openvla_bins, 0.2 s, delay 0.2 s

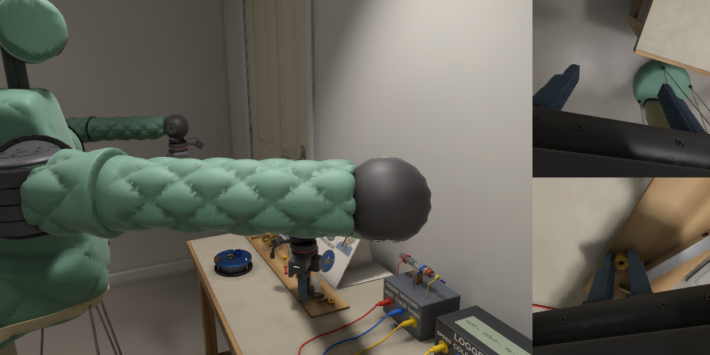R 103 311 1102, 5 96 26, 41 -26 88, 18. L -309 21 1518, 5 96 26, 40 22 -89, 100. Base. Camera 615, -5 -96 -26

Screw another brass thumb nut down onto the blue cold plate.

123 111 127 127 114 125 1 128 128 128 128 128 128 231 128 128 128
